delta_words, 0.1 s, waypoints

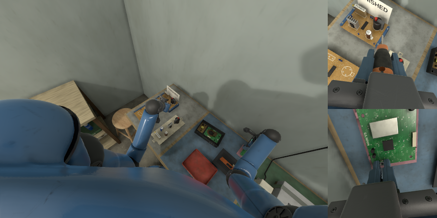R 578 790 211, 1 100 0, -76 1 -65, 8. L 19 595 441, 32 73 60, 89 0 -46, 33. Base. Camera 1622, 0 83 56, 100 0 0

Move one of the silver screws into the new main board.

R down 1 near 1 tipaway 0 close 2 L right 1 down 1 tipnear 1 close 10 B500500500
